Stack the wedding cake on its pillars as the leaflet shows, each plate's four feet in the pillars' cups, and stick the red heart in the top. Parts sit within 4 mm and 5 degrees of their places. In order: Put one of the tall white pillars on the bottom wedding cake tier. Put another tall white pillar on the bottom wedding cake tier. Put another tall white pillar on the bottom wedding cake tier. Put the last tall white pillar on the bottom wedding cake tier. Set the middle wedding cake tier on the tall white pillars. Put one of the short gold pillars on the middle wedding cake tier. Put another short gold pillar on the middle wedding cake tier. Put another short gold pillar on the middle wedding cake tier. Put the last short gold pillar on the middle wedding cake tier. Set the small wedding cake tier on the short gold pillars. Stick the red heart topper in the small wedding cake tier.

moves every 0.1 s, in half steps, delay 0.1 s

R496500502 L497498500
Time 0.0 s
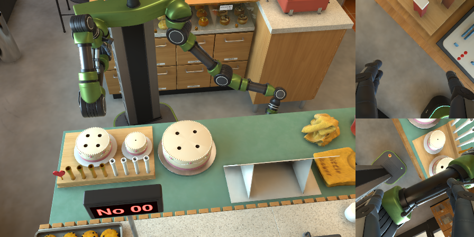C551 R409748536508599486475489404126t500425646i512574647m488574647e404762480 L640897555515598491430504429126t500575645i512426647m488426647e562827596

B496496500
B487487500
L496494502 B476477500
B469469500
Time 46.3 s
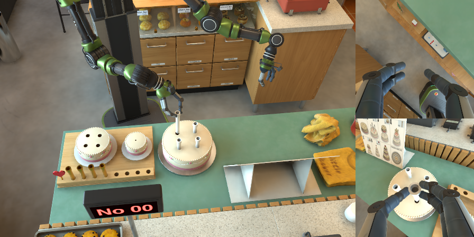C551 R495778483545570444422500437016t500483645i512517647m488514647e395761561 L617810565515598491430504429038t500528646i512473647m488473647e539739607

R496506505
R493516510501500498500
R493526510
R495532506
R496548502
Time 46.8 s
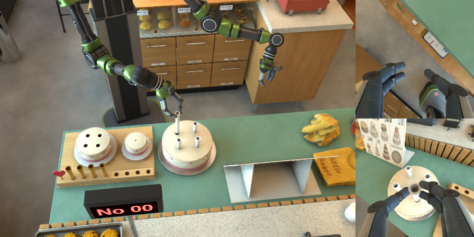C551 R495781484545570444422500437016t500483645i512517647m488514647e394762562 L617810566515598491430504429038t500528646i512473647m488473647e539739607

R497566500
R497584500
R499590502
R496576502
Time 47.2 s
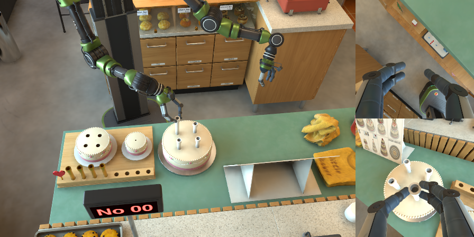C551 R495791484545570444422500437016t500483645i512517647m488514647e393762563 L617810566515598491430504429038t500528646i512473647m488473647e539739607

R498554503498500499500
R496530502
hold
hold
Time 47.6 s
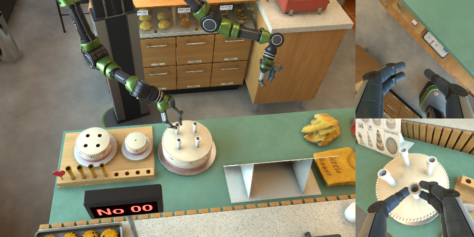C551 R495802484545569444422500437016t500483645i512517647m488514647e392763564 L617810566515598491430504429038t500528646i512473647m488473647e539739607

hold
hold
Rt500504499i500496499m500497499 L488492496t500508500i500492500m500492500
R499494502t500499500i500499500m500499500 L474488491497502500500t500513500i500487500m500487500
R496484502t500498500i500502500m500502500 L447486481496504502500
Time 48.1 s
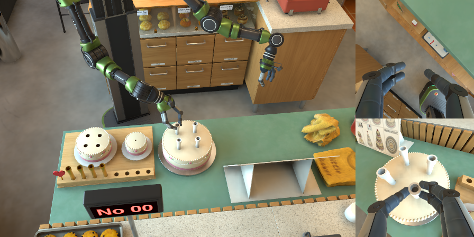C551 R495803484545569444422500437017t500482645i512517647m488515647e392763564 L617810565515598491430504429041t500530646i512472647m488472647e538739607

R492472504t500498500i500503500m500503500 L422484471494508501500
R476456505t500497500i500504500m500504500 L396486459493510502500
R456446505503502500500t500493500i500508500m500510500 L383486454492512504500
R421454499505504496500t500484500i500515500m500517500 L372488451491512506500
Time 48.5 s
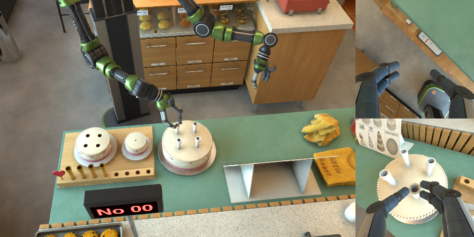C551 R494799485545569444422500437022t500480645i512520647m488517647e391763565 L606807561514598487427502432063t500541646i512461647m488461647e528748607

R390470494508506493500t500481500i500518500m500521500 L371490450491514506500
R370486492509506491500t500486500 L371492450489514505500
R363494491509508491500 L372492448489514505500
R361498490509508491500 L371494450488516506500
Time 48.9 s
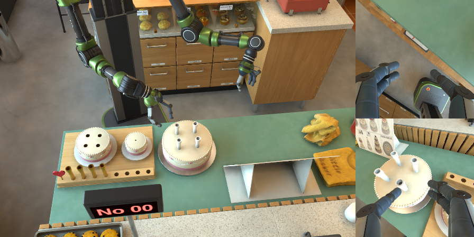C551 R478793484546570446421505439058t500462645i512537647m488537647e383766570 L584806552510598481422496438064t500541646i512460647m488460647e513757608

R362502488511508491500 L372496448488516506500
R361504487511508491500 L373496450488516506500
R361506487511510491500 L373496450488516506500
R361508487511510491500 L372496448487518508500
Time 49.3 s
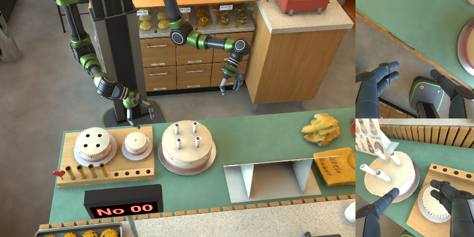C551 R451793482548571448418514444063t500459645i512539647m488540647e373767580 L559805542505596473416489446064t500541646i512460647m488460647e496764611

R362510488513510489500 L371496450487518508500
R362512488513510489500 L373496450487518508500
R362512488511510491500 L373498450485518507500
R362514488511510491500 L373498450485518507500
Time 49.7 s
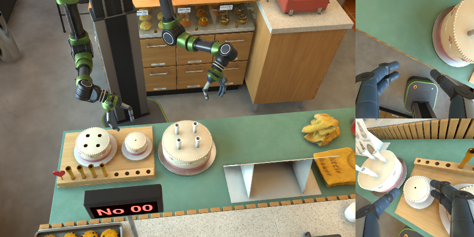C551 R428795480550571451417524450063t500459645i512540647m488540647e371768584 L537805532498594467412483456064t500541646i512460647m488460647e487766614

R362518488511508491500 L373498450487516508500
R362520488511508491500 L373498450488516506500
R362522488511508491500 L373498450488518506500
R362526488510508493500 L373500450485518507500
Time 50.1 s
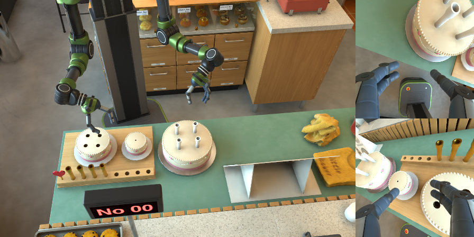C551 R407797478552571453416531455063t500459645i512540647m488540647e371768583 L518804524492592461409477465064t500541646i512460647m488460647e481767616

R365530488510508493500 L373498450485518507500
R377536489509508494500 L372500451485518507500
R393540491508506496500 L373500450487518508500
R425538495 L373500450487518508500
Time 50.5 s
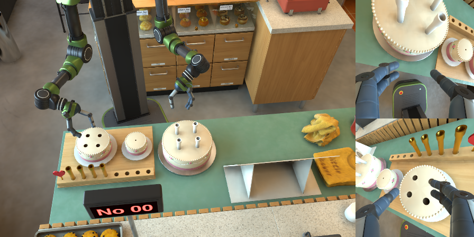C551 R384802476553571454416538461063t500459645i512540647m488540647e368767577 L496804515485588455407473477064t500541646i512460647m488460647e477767618

R455532497503502500500 L375502451487518508500
R480520500 L376500449485518507500
R493510502 L376500449485516507500
L376500449488516506500
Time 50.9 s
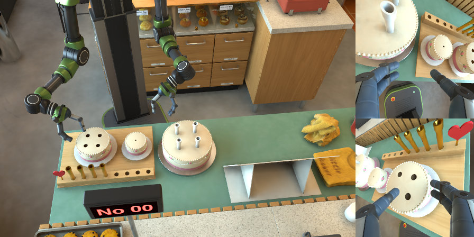C551 R374808475554571455416540463063t500459645i512540647m488540647e365767572 L474805506477584451406468489064t500541646i512460647m488460647e476767617

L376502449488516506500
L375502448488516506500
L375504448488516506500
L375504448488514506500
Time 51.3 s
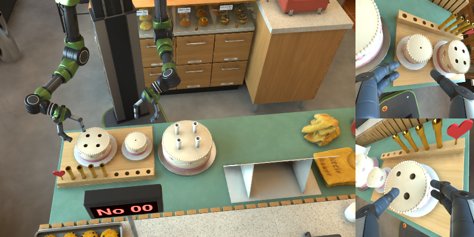C551 R374809476553572455416539463063t500459645i512540647m488540647e365767572 L450805496469579448407464502064t500541646i512460647m488460647e475766610

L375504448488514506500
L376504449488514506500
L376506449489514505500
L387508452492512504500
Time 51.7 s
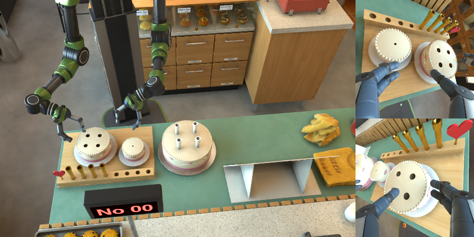C551 R374809476553572455416539463063t500459645i512540647m488540647e365767572 L430806488462576446408462511064t500541646i512460647m488460647e472765602

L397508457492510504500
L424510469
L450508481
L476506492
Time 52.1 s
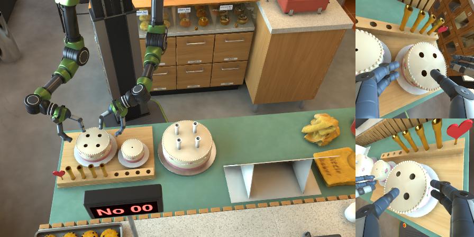C551 R374809475553572455416539463063t500459645i512540647m488540647e365767572 L412808480458572446410461518064t500541646i512460647m488460647e467761592

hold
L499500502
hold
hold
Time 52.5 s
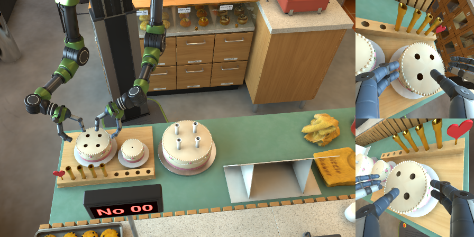C551 R374809476553572455416539463063t500459645i512540647m488540647e365767573 L409809479457572445410460518064t500541646i512460647m488460647e466760590

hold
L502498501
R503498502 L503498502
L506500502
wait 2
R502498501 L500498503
